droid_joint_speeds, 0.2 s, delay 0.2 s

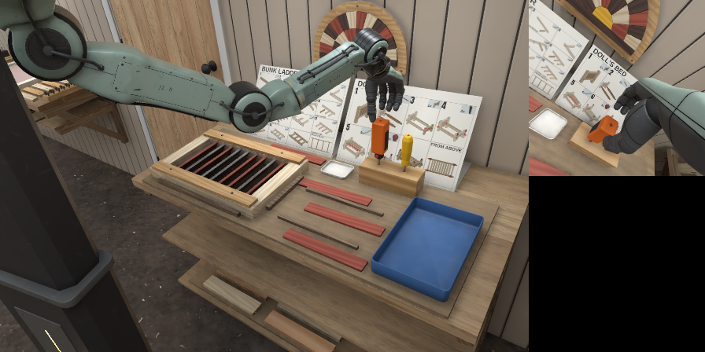R joints 42 51 56 18 -75 -29, 705 -464 1094, 0 0 -100, 97 -22 0, 62, tips 20 15 149, 27 97 150, 5 97 150, -16 98 145. Torso joints 770. Camera -413 -659 1642, 73 40 -56, 41 -91 -12

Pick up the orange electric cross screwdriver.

[0.00, 0.00, -0.01, 0.00, 0.00, 0.00, 0.46, 0.000, 0.000, 0.000, 0.000, 0.000, 0.000, 0.000, 0.000, 0.000, 0.000, 0.000, 0.000, 0.000]
